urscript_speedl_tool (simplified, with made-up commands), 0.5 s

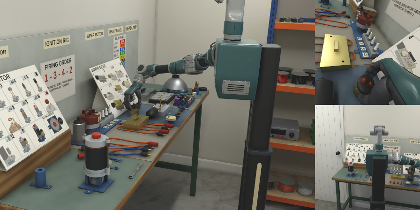R -108 608 2001, 17 96 -22, -81 0 -59, 41, tips 15 17 124, 24 73 126, 6 73 125, -10 40 59, -21 40 53. Base. Camera 656, 1 28 96, 100 -4 0

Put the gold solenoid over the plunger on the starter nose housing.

speedl(in_tool([0.051, 0.017, -0.106, -0.01, 0.00, 0.03]), a=5)
rq_move(187)
set_thumb([0.002, 0.014, -0.005])
set_index([-0.001, -0.005, -0.003])
set_middle([0.000, -0.005, -0.003])
set_ring([-0.002, 0.003, -0.003])
set_little([-0.001, 0.002, -0.002])
set_base([0.000, 0.000, 0.000])
